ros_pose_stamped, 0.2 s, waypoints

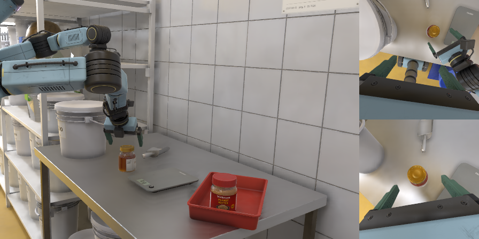R 525 -94 129, 41 43 -80, 72 -69 0, 110. L 457 -1 325, 0 0 -100, 0 -100 0, 110. Camera -82 -1259 466, 59 79 -18, 81 -59 4
right_pose: {position: {x: 0.5245, y: -0.0943, z: 0.1289}, orientation: {x: -0.874, y: -0.371, z: -0.288, w: 0.122}}
right_gripper: {position: 0.1100}
left_pose: {position: {x: 0.4571, y: -0.0007, z: 0.3250}, orientation: {x: 1.000, y: 0.001, z: 0.000, w: 0.000}}
left_gripper: {position: 0.1100}

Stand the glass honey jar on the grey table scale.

right_pose: {position: {x: 0.5317, y: -0.0819, z: 0.1050}, orientation: {x: -0.875, y: -0.368, z: -0.290, w: 0.121}}
left_pose: {position: {x: 0.4571, y: -0.0008, z: 0.3250}, orientation: {x: 1.000, y: 0.001, z: 0.000, w: 0.000}}
